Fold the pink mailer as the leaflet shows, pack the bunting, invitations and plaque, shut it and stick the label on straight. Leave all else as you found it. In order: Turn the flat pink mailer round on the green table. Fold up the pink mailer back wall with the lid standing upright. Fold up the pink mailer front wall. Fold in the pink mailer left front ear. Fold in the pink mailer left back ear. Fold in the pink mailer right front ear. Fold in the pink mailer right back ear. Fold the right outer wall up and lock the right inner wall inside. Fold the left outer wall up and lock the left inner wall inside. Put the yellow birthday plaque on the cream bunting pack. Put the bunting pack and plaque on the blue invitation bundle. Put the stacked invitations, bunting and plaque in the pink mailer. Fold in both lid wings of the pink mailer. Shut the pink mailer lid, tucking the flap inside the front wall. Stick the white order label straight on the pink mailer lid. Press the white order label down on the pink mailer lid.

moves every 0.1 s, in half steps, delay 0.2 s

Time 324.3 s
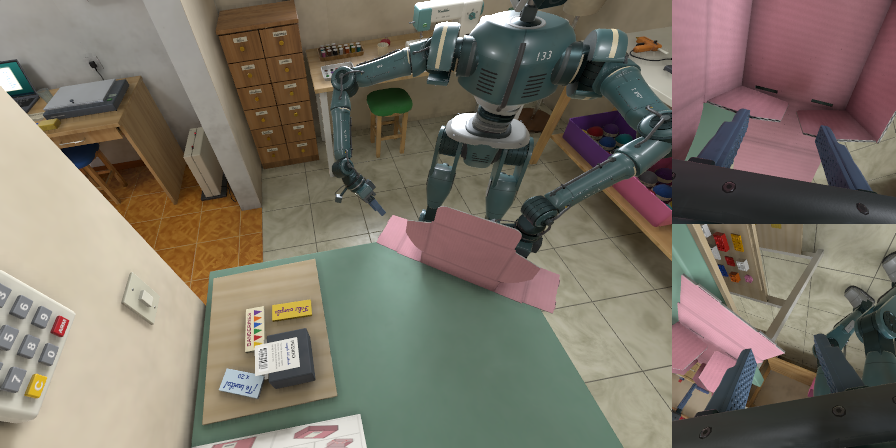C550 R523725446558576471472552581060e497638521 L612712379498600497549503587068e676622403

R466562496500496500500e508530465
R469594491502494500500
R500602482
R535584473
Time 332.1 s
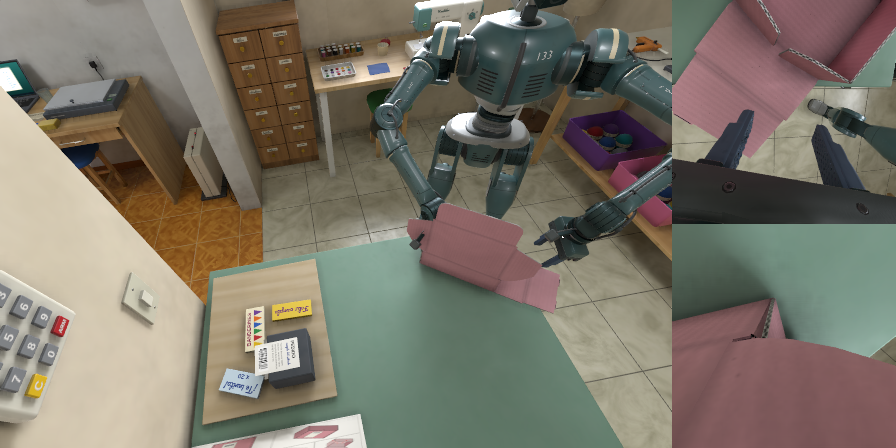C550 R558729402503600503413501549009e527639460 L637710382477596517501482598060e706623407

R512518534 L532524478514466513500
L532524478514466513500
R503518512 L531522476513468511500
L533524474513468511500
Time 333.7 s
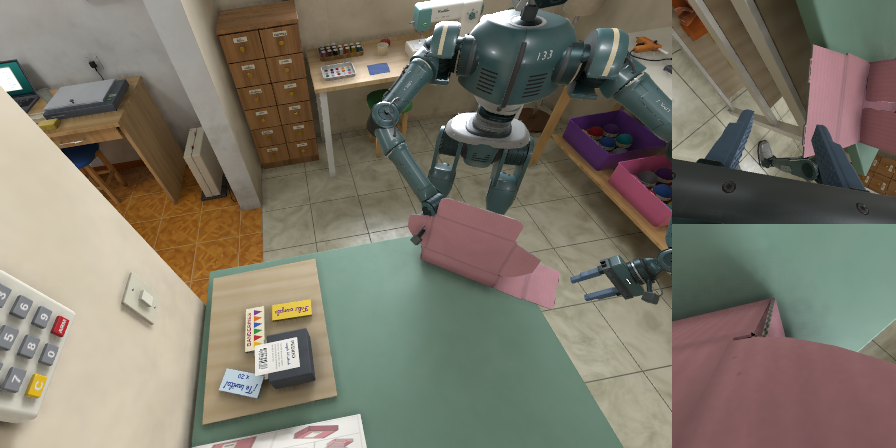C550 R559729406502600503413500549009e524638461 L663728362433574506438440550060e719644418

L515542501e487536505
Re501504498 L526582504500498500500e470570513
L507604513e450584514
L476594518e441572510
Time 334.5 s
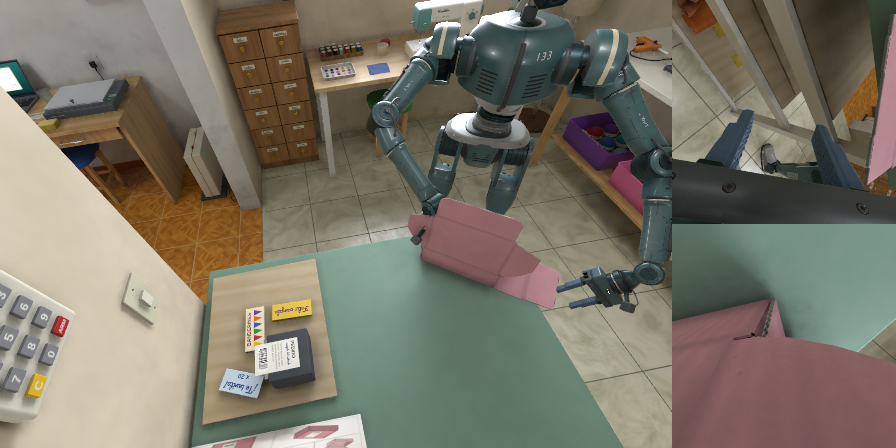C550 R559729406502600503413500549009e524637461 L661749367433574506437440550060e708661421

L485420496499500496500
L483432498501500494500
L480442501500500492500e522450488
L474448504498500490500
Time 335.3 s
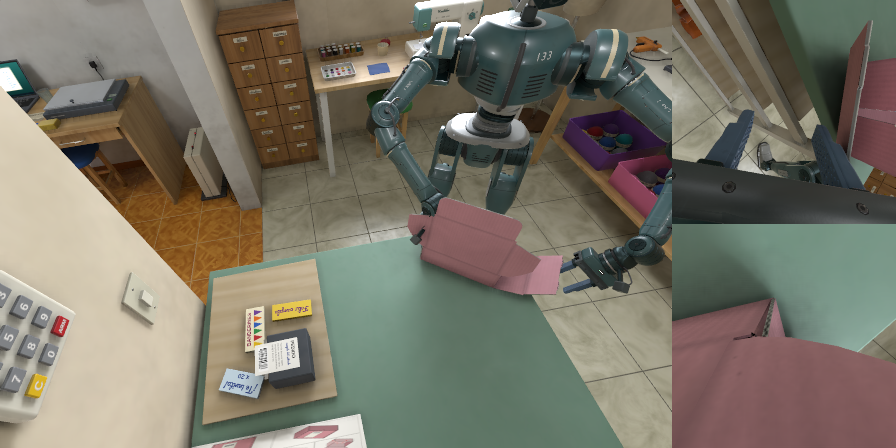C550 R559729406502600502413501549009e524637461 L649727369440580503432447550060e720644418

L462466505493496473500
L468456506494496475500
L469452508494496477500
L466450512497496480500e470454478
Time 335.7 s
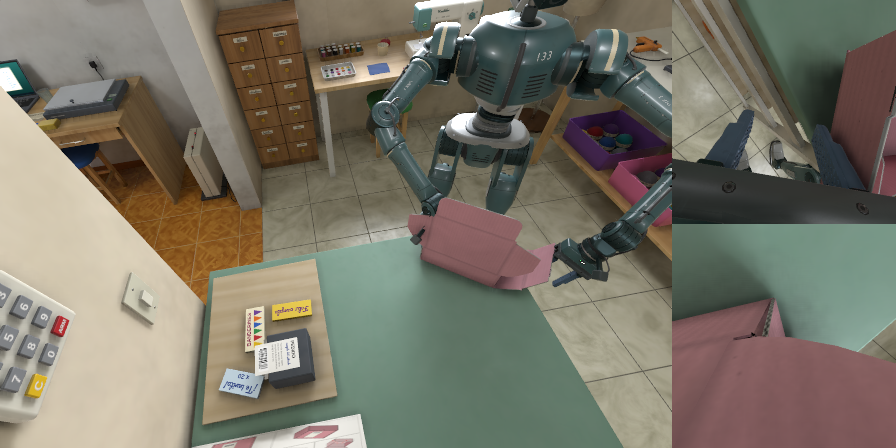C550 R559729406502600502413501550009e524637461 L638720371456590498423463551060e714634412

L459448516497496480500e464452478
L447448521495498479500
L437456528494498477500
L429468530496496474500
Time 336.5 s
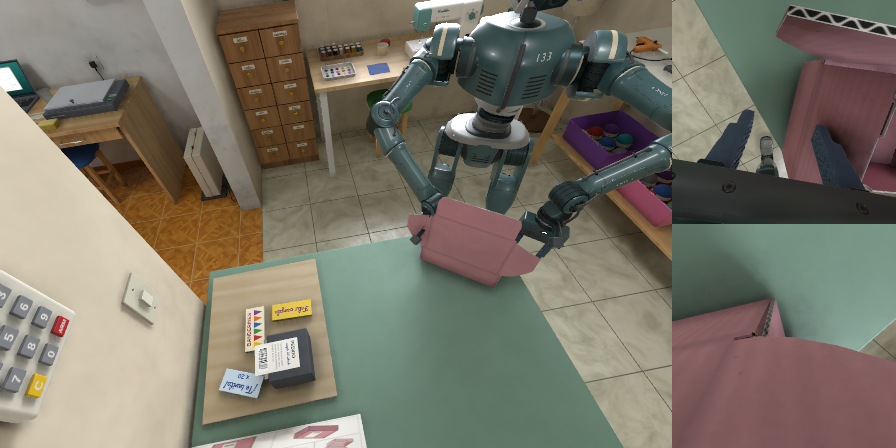C550 R559729406503600502413501550009e524638461 L618704380486599490414493550059e693621404

L487552505
L496558501500500502495
L498564500
L498568499
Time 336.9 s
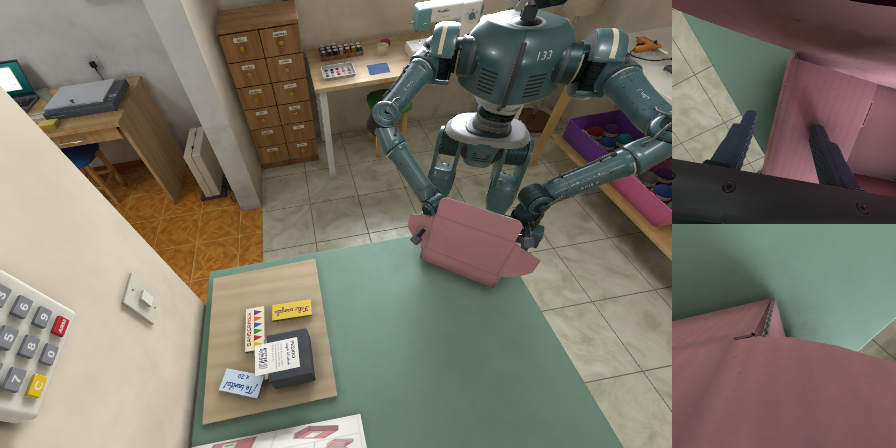C550 R559729406502600503413500550009e525637461 L610713383493599488413500549050e680625403

L500572498
L501568498500500498485
L507544496
L509520494500500500481
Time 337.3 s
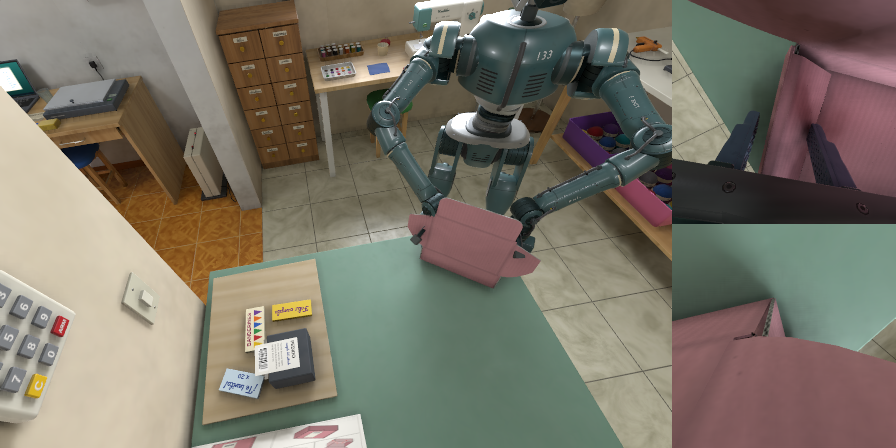C550 R559729406502600503413500550009e525637461 L610725383493599488413499549049e677632404

L516510490
L520510489499500496490
L518510489499500494490
L518512489499498494490
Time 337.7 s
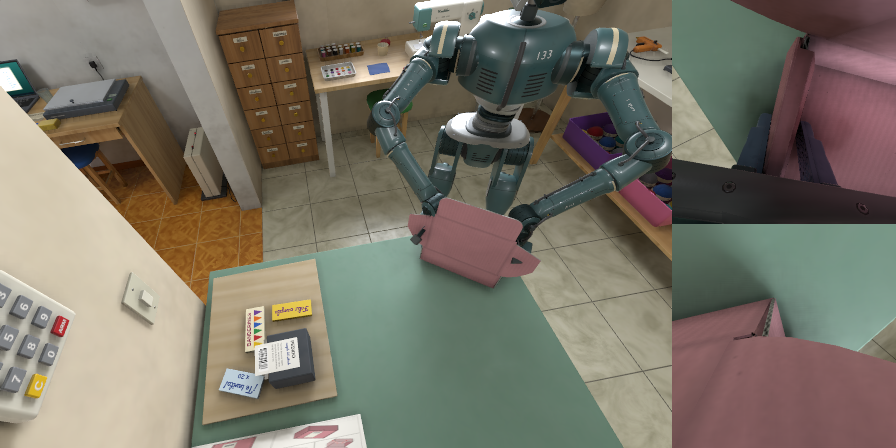C550 R559729406502600503413500550009e525637461 L610729383491599489413497549024e677635404

L515512492499498494491
L513512493499498494492
L507510496499498496495
L507510496500498498495
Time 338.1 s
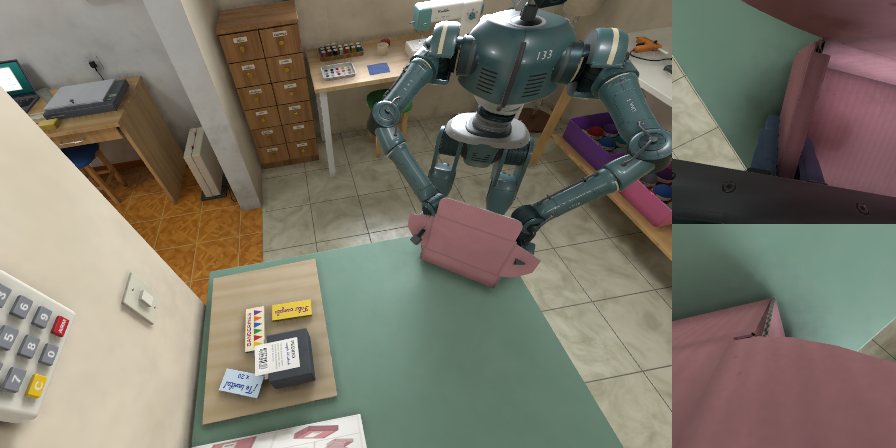C550 R559729406502600503413500550009e525637461 L612729382492599488413499549010e678635404

hold
hold
hold
L506510490487498505500e510492498
L503510485472498513500
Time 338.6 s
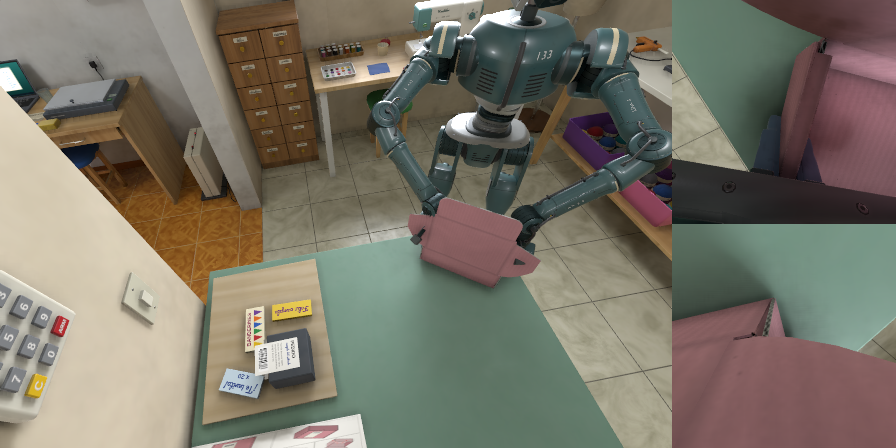C550 R559729406502600503413500550009e525637461 L612729382492599488413499549009e678635404

L500512482463498517500
L500514482464496519500
L503520485467496516500
R502518510502500500513 L503526487473496515513
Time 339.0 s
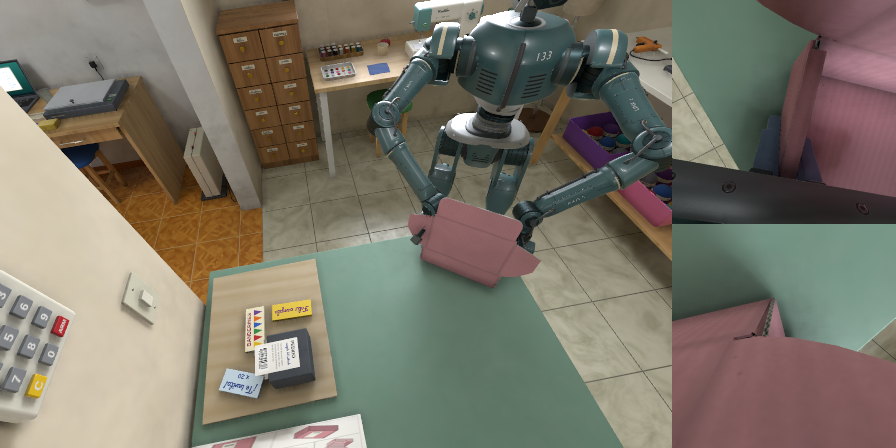C550 R559729406502600503413500550009e525637461 L610729380483594471414499550009e681634404

L506528490478496512500
hold
L508530498
hold
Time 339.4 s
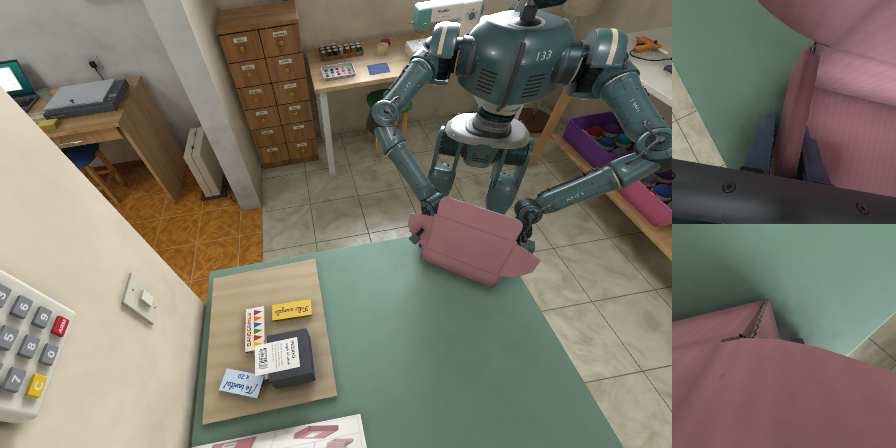C550 R558729407501600502414500550021e524637461 L610729379478590463413499550022e683635404

hold
R511500503495498503505 L510516500507498494504
R512480507485498508500 L511494502519498487500
R512448514487498507500 L509452504514500490500e502452493
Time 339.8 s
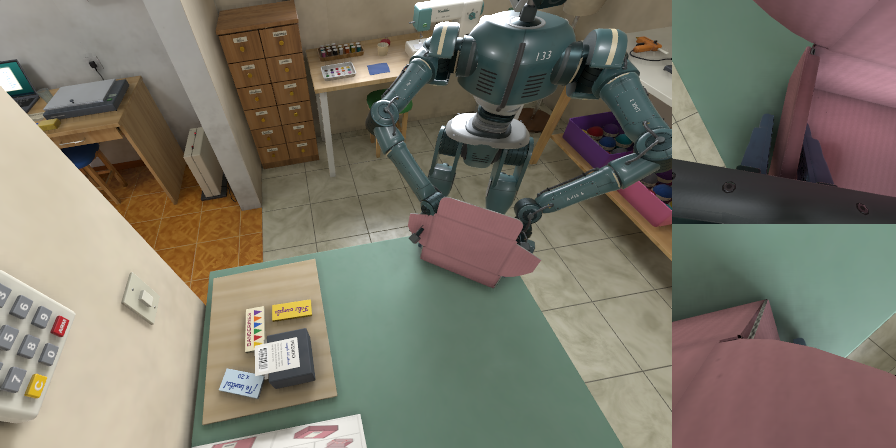C550 R559729407500600501413500550024e524637461 L610729379480592465413500549023e683634404

R512422522493498504500 L508412515506500499500e521432493
R515412529 L514396525
R514412532500500500534 L521398528500498500540
R509412535 L534404531500496500540
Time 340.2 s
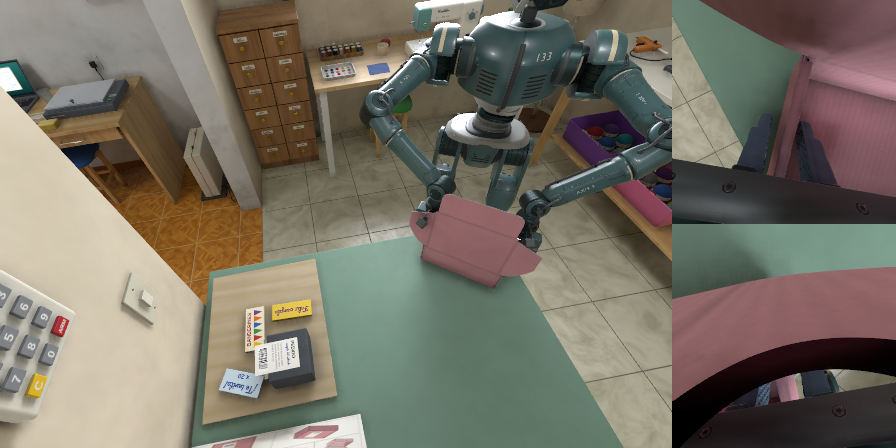C550 R562715411497600494413500549026e518627464 L613714382484595472413500549026e686623403

R502414543 L546410536502494500539
R495416547502500500500 L557418542501492498500e566450517
R488416550504500499500 L564422544503492497500e567450523
R484420551 L569426545504492499500e571456530
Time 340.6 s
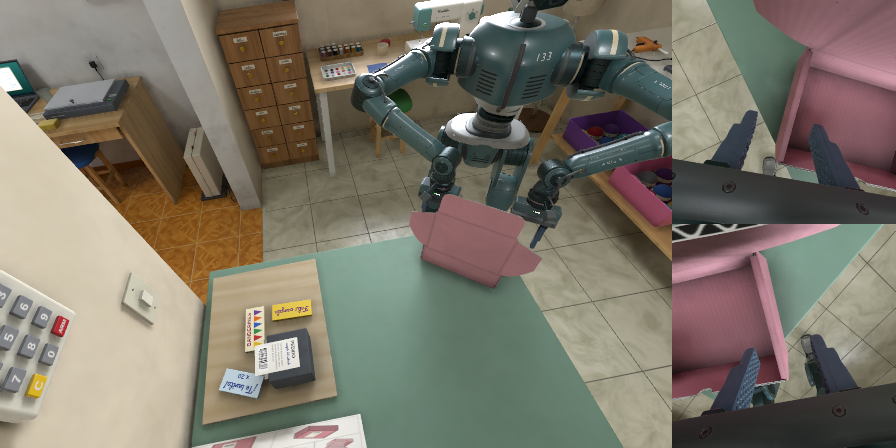C550 R562697419497600494413500549060e512617471 L622695389485595472411500546062e699612405

R482420552503500497500 L571428545504492499500
R482420552503500497500 L571426546504490499500
R482420552504500499500 L569426545503490497500
R482422554504500499500e480466554 L569426545503490497500
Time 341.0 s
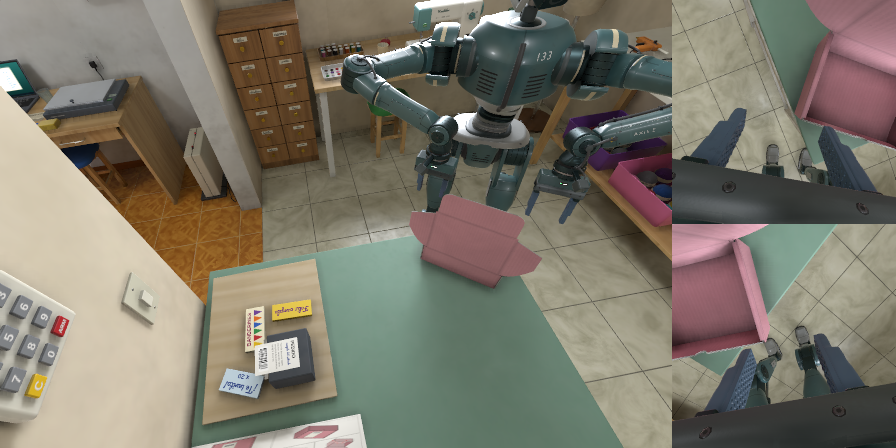C550 R559679430499600495413501549060e505609482 L636679398488596473408499540074e715604413

R482422552504500499500e483466556 L569428545503492497500
R482420552504500499500e487470555 L571426545504492499500
R484420551504500499500 L571426545504490499500
R484422551504500499500 L569426545503490497500
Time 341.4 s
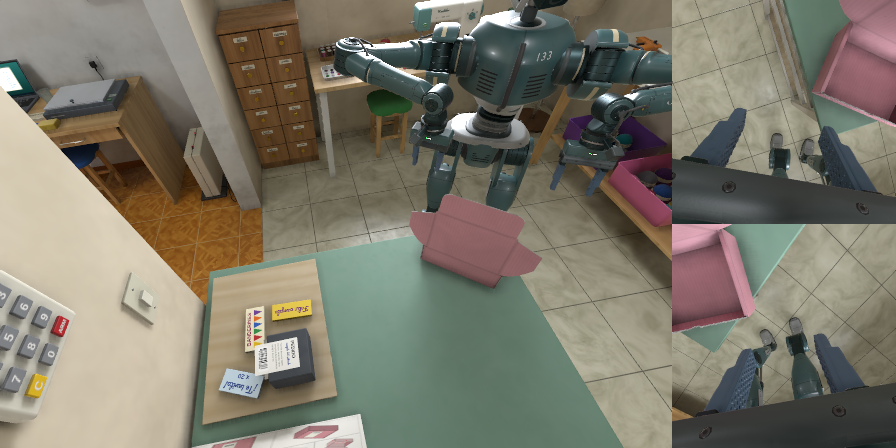C550 R555662441499600497413501549060e501602494 L650663407490596474406500534074e730601424

R483428547504500499500 L564432542503492497500
R489454530 L542456527
R497482511
hold
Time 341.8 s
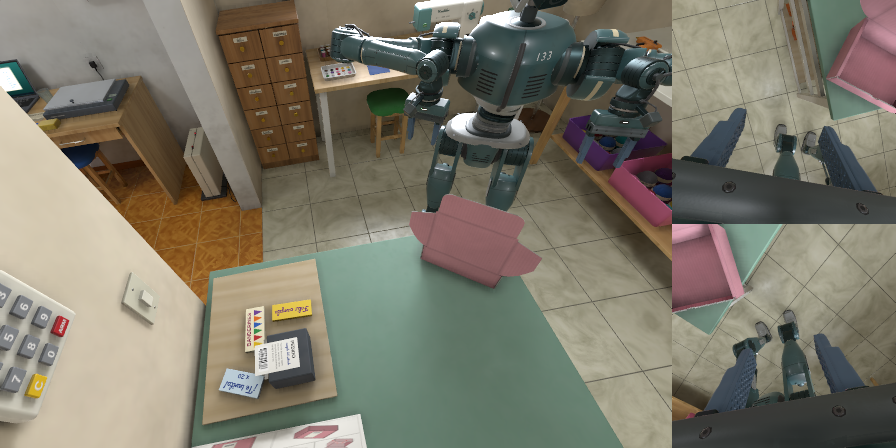C550 R552648451500600499413501549060e499599504 L663650415492596475404500529074e741603435

hold
hold
hold
L500498502
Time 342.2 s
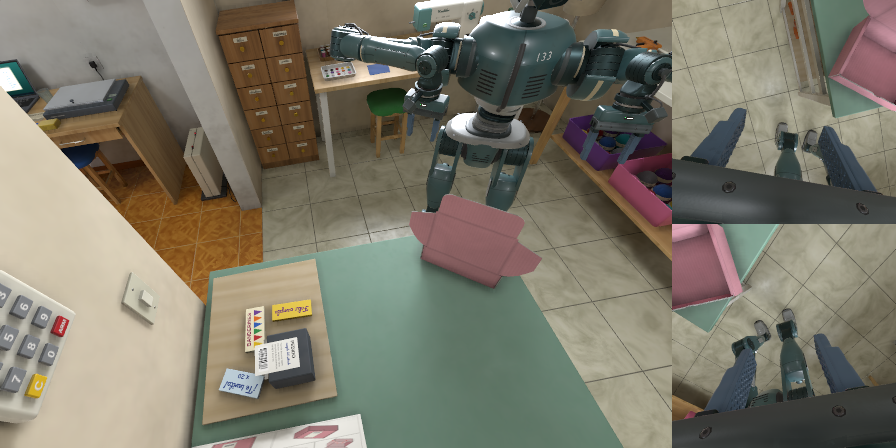C550 R552648451500600500413500549060e499599504 L663649415493597475404500529074e741603435

hold
hold
hold
B500498497
B501494488
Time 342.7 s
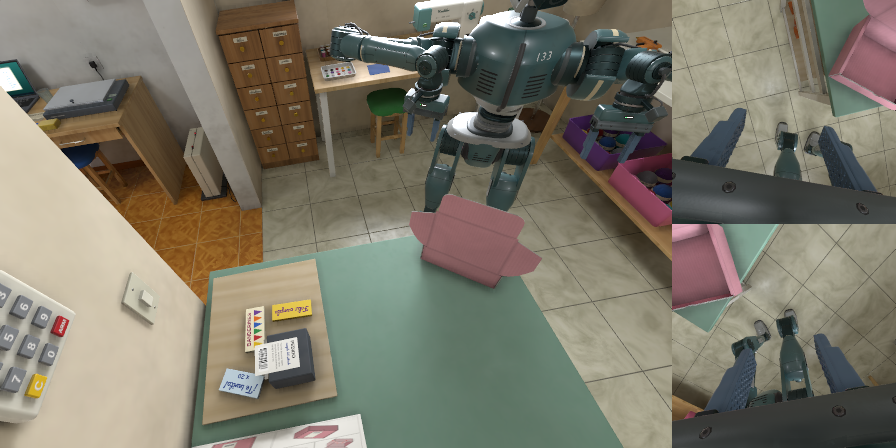C550 R552648451500600500413500549060e499599504 L663649415493597476404500529074e741603435

B503488475
B504481461
B505475449
B506470440
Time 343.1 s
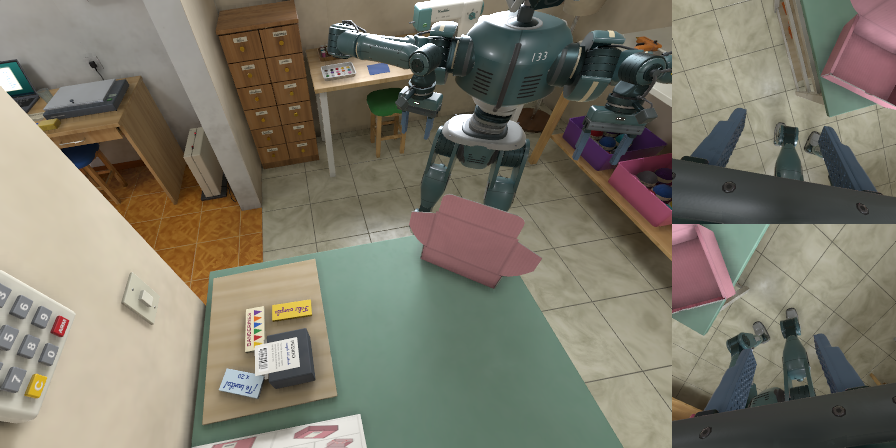C550 R544648456500600500416500555060e494599513 L652649414491597476406500535074e732603429

B506467432
B506465428
B506464425
B507464427
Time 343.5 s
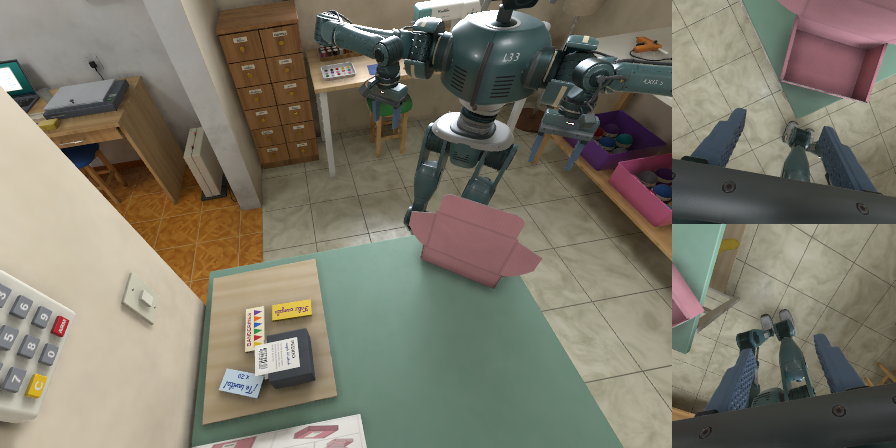C550 R524648474500600500427500568060e486599533 L624649414487597478413500550074e710603418

B506465430
B506468436
B505473443
B504478454
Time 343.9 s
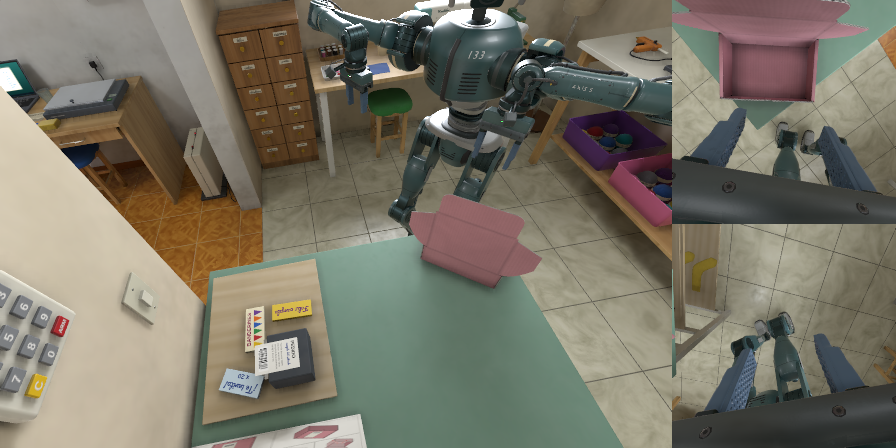C550 R502648503500600499444500583060e479599574 L585649422483597482427500569074e664603405

B503484466
B502490480
hold
hold
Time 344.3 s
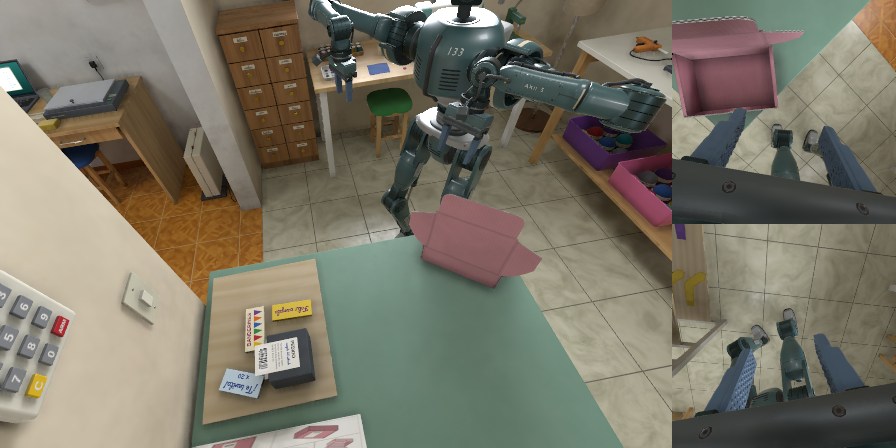C550 R495648517500600499453501588060e479599589 L569649428481597483435500576074e648603403

hold
hold
hold
hold
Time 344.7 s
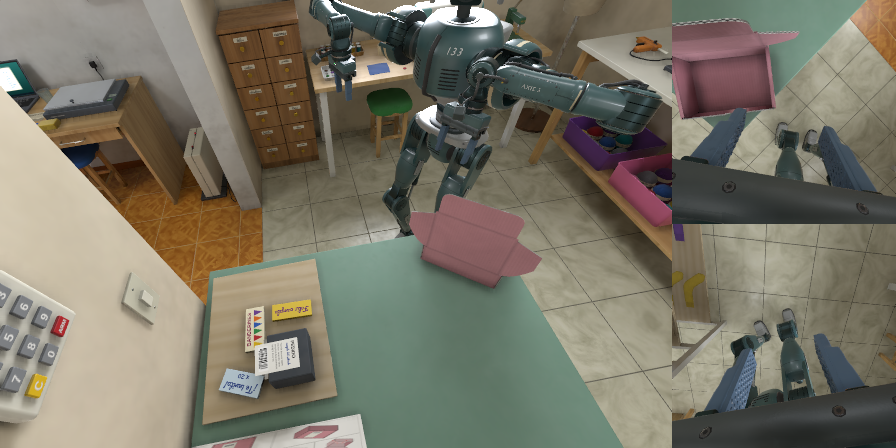C550 R495648518500600500453500589060e479599591 L569649428481597483435500576074e646603403

R500500500
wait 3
B503498501
B509495502
B515492503
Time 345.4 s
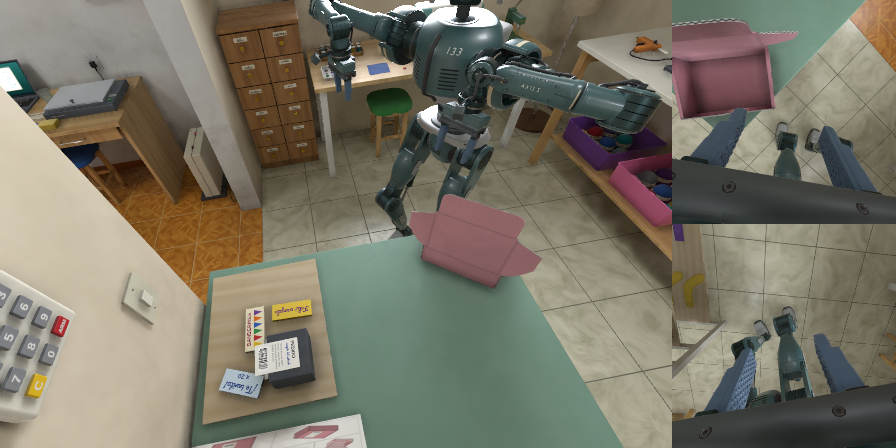C550 R494648518500600500454500589060e478599591 L568649428481597483435500576074e645603403

B520488504
B525485505
B531482506
B536480507
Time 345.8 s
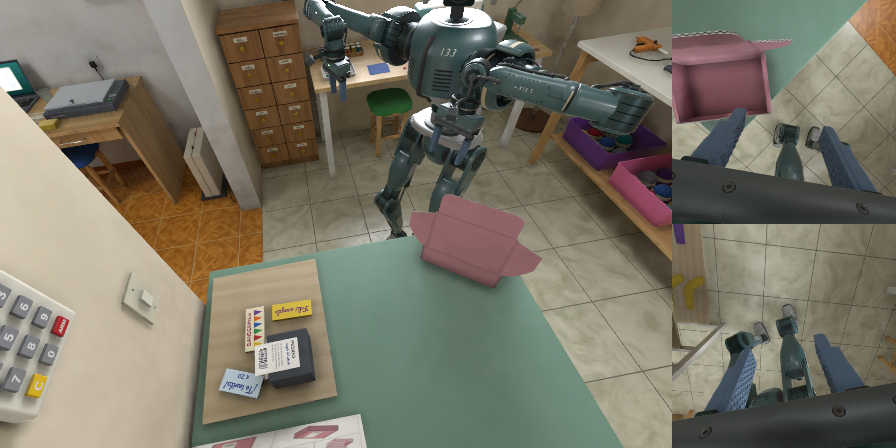C550 R489648516500600500453500588060e472599590 L563649427481597483434500576074e640603402

B541477509
B545474510
B549472510
B552470510
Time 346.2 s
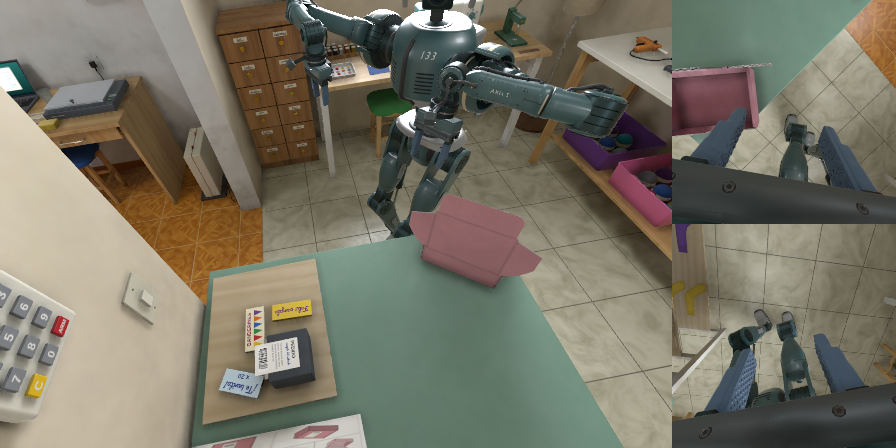C550 R470648511500600500451500587060e448599583 L547649424481597483433500574074e622603401

B556469511
B559467513
B561466513
B563464513
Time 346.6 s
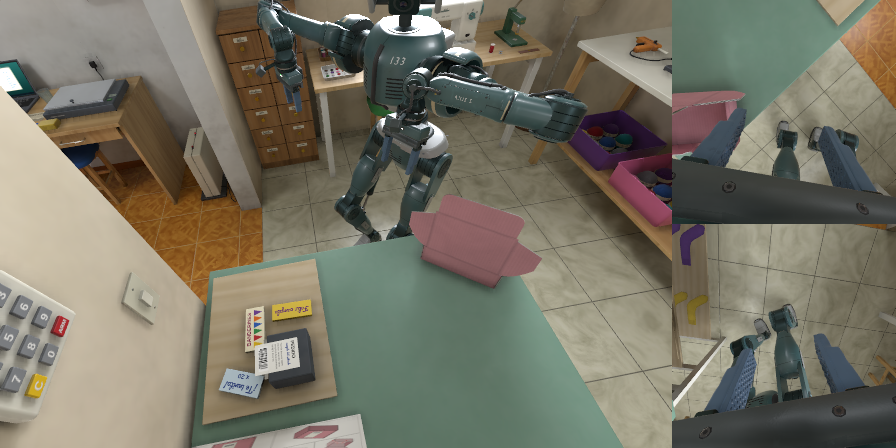C550 R445648503500600500448500585060e420599574 L524649419482597482430500572074e600603398

B564464513
B566463514
B566463514
B566463514
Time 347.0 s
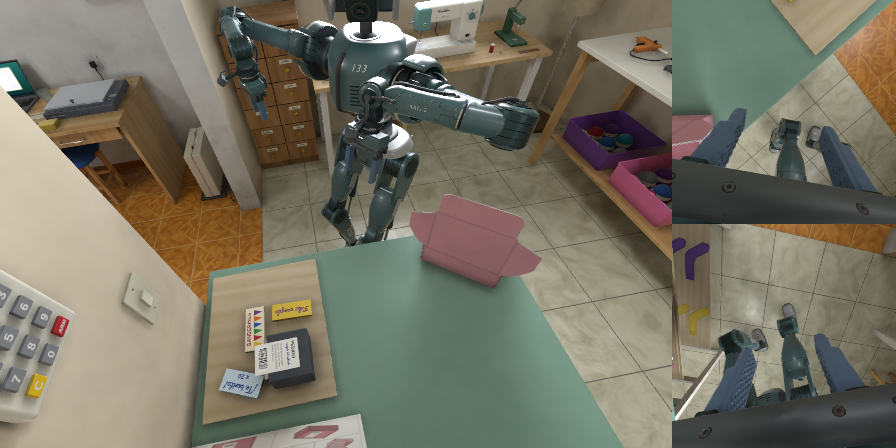C550 R419648495500600500445500584060e396599566 L501649413482597482428500569074e581603395

B566463513
B565463513
B563464513
B562465513
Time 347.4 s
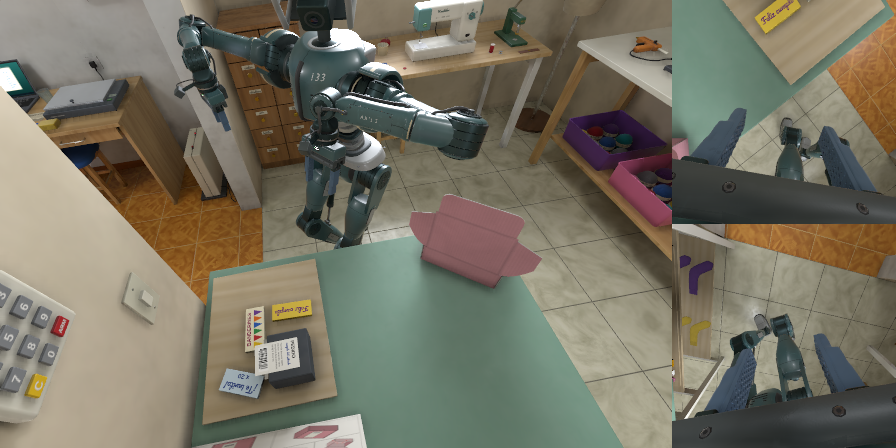C550 R385648481500600500441500581060e355599550 L471649403483597481425500566074e548603388

B559466512
B557468512
B554469511
B550472510
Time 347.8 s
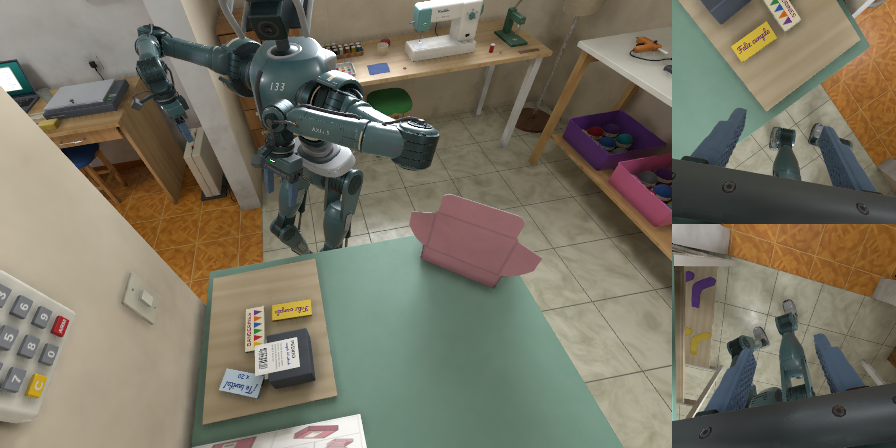C550 R358648469500600500438500579060e326599537 L447649394484597480423500563074e524603382

B546474510
B542476509
B537479508
B532481507
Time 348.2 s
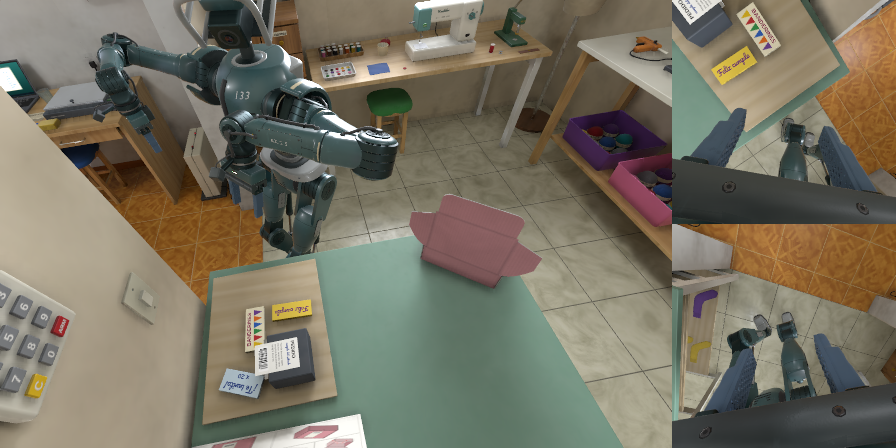C550 R336648458500600500436500577060e303599526 L427649386485597480421500561074e506603377

B527484506
B522487504
B517491503
B511494502
